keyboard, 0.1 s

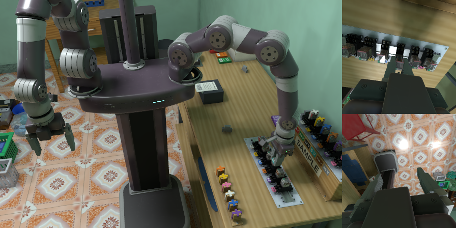R -386 661 625, 0 100 0, -99 0 -16, 94. L 391 909 764, 0 100 0, 16 0 -99, 20. Base. Camera 985, -2 65 76, 100 3 0

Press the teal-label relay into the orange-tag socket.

L> a1 f3 x20
